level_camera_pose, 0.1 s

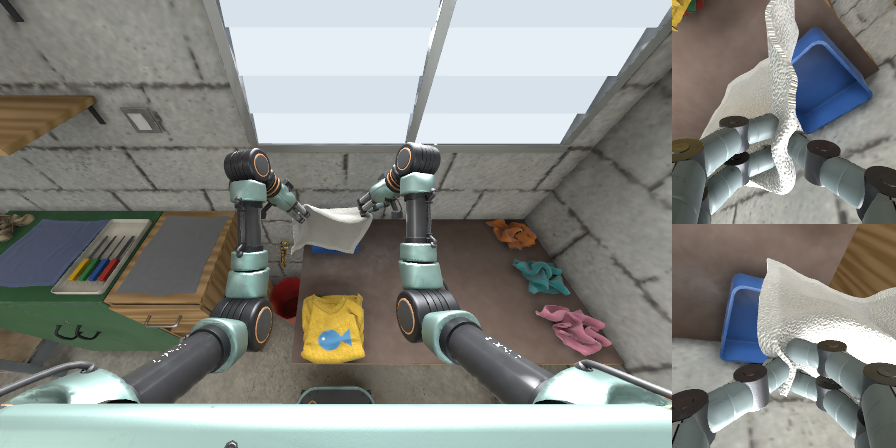R 98 499 469, -33 91 23, -90 -23 -37, 0, tips 0 -5 141, 12 9 145, -12 9 145. L -109 499 458, 33 91 27, -65 1 76, 3, tips 0 9 143, 12 -11 145, -12 -11 145. Base. Head 0 50. Camera 857, 0 77 64, 100 0 0
R525625367467591523410477463000t500500500i500500500m500500500 L473625365533591527435501576003t500500500i500500500m500500500 B500500500 E500500

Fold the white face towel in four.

Rt500519488i500480490m500480490 L473625365533591527435501576000t500476486i500522489m500520491
